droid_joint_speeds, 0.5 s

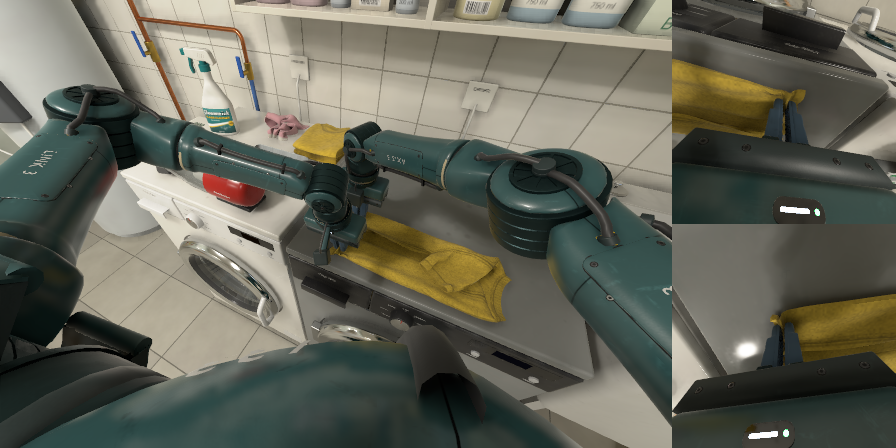R joints 89 -19 -118 35 -72 72 61, 547 103 17, 8 -1 -100, -14 -99 0, 5. L joints 91 38 -109 114 67 -68 74, 442 121 18, 26 -4 -96, 15 99 0, 6. Torso joints 390. Base. Head 18 47. Camera 103 24 467, 65 21 -73, 31 -95 0

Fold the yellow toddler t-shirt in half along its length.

[0.02, 0.03, 0.00, 0.06, 0.00, -0.01, 0.02, 1.00, 0.01, -0.01, 0.01, 0.01, 0.00, -0.02, 0.01, 1.00, 0.000, 0.000, 0.000, 0.000, 0.00, 0.00]
